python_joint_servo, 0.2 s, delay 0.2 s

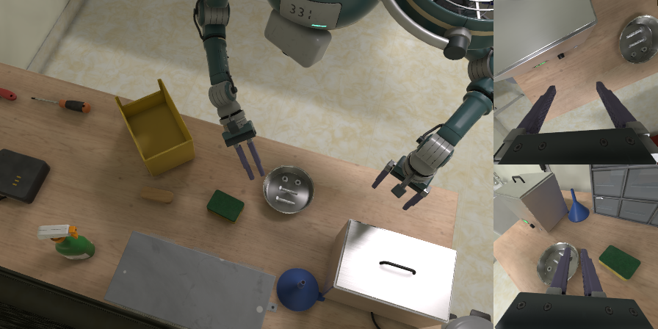R joints -3 17 -28 89 -132 29 -19, 352 -34 143, 57 59 -57, 50 -80 -32, 19. L joints 34 63 -52 95 -112 72 6, 325 312 197, 8 -7 -99, -35 -94 4, 80. Torso joints 776. Camera 800 71 1250, -39 -11 -92, -30 95 1
right.servo_j([-0.057, 0.299, -0.482, 1.556, -2.309, 0.509, -0.324])
right.gripper.move(0.019)
left.servo_j([0.593, 1.101, -0.911, 1.665, -1.960, 1.258, 0.102])
left.gripper.move(0.080)
torso.move(0.776)

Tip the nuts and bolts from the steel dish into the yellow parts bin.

right.servo_j([-0.069, 0.297, -0.464, 1.599, -2.342, 0.543, -0.295])
left.servo_j([0.603, 1.114, -0.904, 1.687, -1.949, 1.277, 0.110])
torso.move(0.733)
